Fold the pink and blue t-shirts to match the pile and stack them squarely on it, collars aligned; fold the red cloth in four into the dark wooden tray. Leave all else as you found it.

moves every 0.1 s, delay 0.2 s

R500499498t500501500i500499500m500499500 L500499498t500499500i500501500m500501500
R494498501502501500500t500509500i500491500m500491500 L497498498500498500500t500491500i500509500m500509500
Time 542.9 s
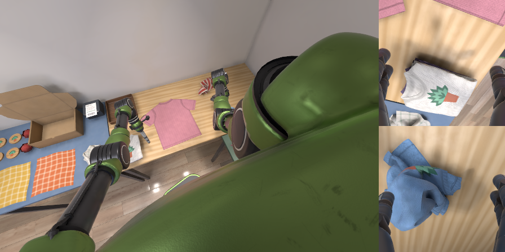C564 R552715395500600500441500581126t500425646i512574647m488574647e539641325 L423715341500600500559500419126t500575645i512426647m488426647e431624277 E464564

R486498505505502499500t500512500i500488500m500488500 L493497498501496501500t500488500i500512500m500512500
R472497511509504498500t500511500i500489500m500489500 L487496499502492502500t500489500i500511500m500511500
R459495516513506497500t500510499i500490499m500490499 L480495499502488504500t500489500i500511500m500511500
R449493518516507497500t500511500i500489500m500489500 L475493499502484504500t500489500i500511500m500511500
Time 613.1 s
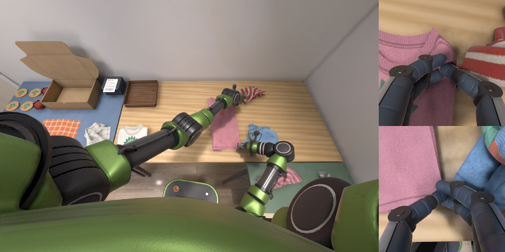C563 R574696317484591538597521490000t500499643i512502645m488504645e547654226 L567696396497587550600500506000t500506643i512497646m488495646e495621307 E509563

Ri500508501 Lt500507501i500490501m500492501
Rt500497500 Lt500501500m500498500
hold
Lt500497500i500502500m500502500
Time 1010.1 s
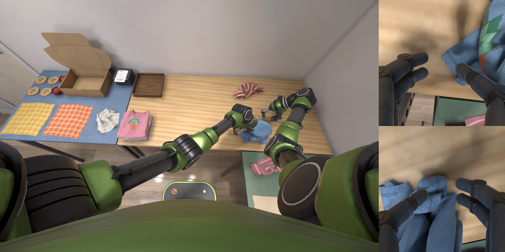C563 R625698366500600500596500472036t500473645i512526646m488526647e589635292 L578701341500600500600500501035t500527645i512474646m488474646e495627287 E500563

R498516497500494500500 L500512498
R498510498
hold
hold
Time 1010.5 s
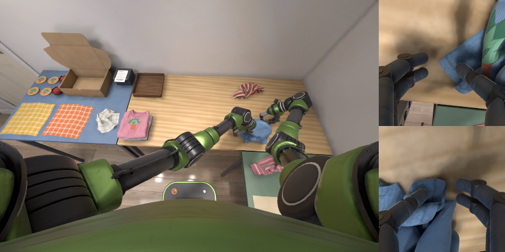C563 R625705364500600500598500481036t500473645i512526646m488526647e590633293 L579706341500600500600500501035t500527645i512474646m488474646e497625288 E500563

L498499499
hold
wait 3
R498498499
L498498498
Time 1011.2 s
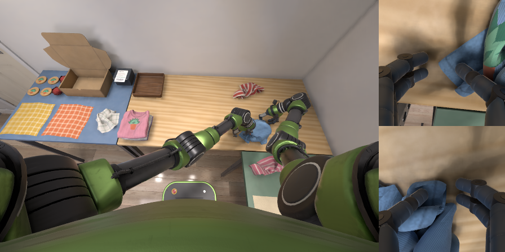C563 R624707364500600500599500483036t500473645i512526646m488526647e590633294 L579707341500600500600500501035t500527645i512474646m488474646e497624289 E500563

hold
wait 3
R499500499 L498500499
L498502499
R499500499 L498503499
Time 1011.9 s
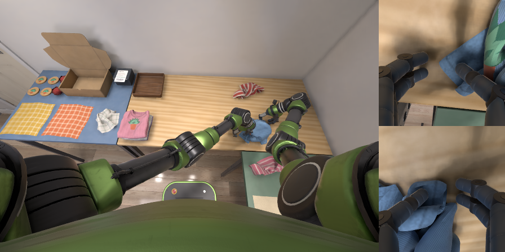C563 R624707365500600500599500483036t500473645i512526646m488526647e590633294 L579707341500600500600500501035t500527645i512474646m488474646e497625288 E500563

R499500499 L499503499
R499501499 L499502499
L499502499
L499503499
